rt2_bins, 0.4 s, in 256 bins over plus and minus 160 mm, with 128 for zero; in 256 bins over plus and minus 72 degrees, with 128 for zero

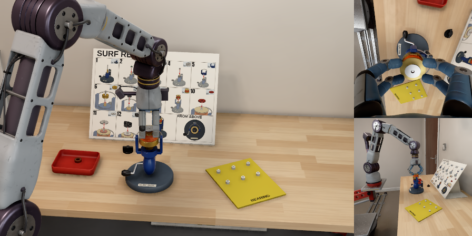R 765 -256 165, 0 1 -100, 99 13 1, 37, tips 19 -27 130, 18 26 130, -18 26 130, -18 -26 130. Camera -517 -414 952, 87 5 -50, 7 -100 1

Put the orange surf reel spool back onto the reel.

0 128 128 120 128 128 128 211 128 129 127 128 128 128 128 128 128 128 128 128
